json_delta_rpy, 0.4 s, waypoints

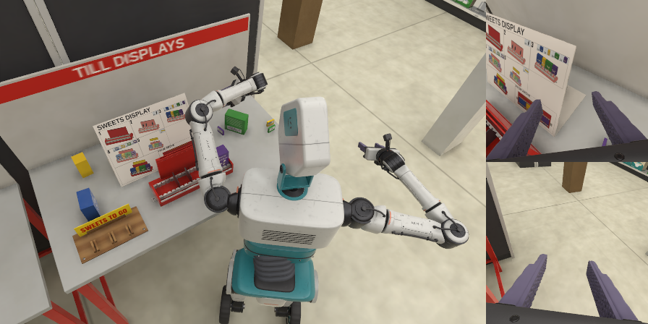R 477 -382 1028, 82 4 -57, 5 -100 0, 64. L 556 339 1119, 12 76 -64, 99 -15 0, 79. Base. Camera -533 152 2108, 62 2 -79, 9 -99 5

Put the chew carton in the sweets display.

{"right": {"position": {"x": 0.4, "y": 0.4, "z": -0.2}, "rotation": {"roll": -0.1, "pitch": 0.1, "yaw": 0.0}}, "left": {"position": {"x": -0.2, "y": 1.2, "z": -0.8}, "rotation": {"roll": -0.1, "pitch": -0.1, "yaw": -0.1}}, "base": {"forward": -17.3, "left": 1.6, "turn_left": -7.1}}
